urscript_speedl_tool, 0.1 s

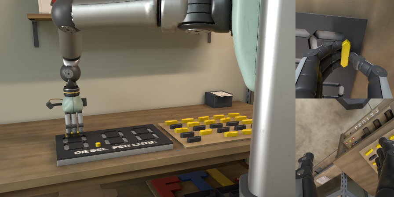R 586 148 951, 0 100 0, -96 0 29, 126, tips 0 -75 145, 23 74 147, 0 74 147, -23 74 147. L -294 378 1064, -1 100 -1, -33 1 94, 12, tips 0 16 144, 23 -14 146, 0 -14 146, -23 -14 146. Base. Camera 425, 0 23 97, 100 1 0

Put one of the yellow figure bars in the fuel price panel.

speedl(in_tool([0.000, 0.000, 0.000, 0.00, 0.00, 0.00]), a=5) # right
rq_move(0) # right
set_thumb([0.000, 0.000, 0.000]) # right
set_index([0.000, 0.000, 0.000]) # right
set_middle([0.000, 0.000, 0.000]) # right
set_ring([0.000, 0.000, 0.000]) # right
speedl(in_tool([0.000, 0.000, 0.000, 0.00, 0.00, 0.00]), a=5) # left
rq_move(227) # left
set_thumb([0.000, 0.000, 0.000]) # left
set_index([0.000, 0.000, 0.000]) # left
set_middle([0.000, 0.000, 0.000]) # left
set_ring([0.000, 0.000, 0.000]) # left
set_base([0.000, 0.000, 0.00])
